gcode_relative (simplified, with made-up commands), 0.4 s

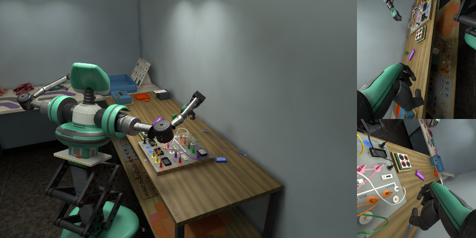R 432 -508 984, 34 -8 -94, 25 97 0, 13, tips 18 27 106, 17 67 108, 6 43 74, -10 41 66, -21 39 60. L 433 293 1004, 41 5 -91, -11 99 1, 13, tips 17 -27 106, 17 -67 108, 7 -44 74, -10 -40 66, -21 -39 59. Base. Camera -1002 -1046 1667, 84 36 -41, 39 -92 0

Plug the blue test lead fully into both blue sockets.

T1 G91 G1 X26.8 Y-10.2 Z-18.9 A1.9 B6.6 C-14.2 S13.2
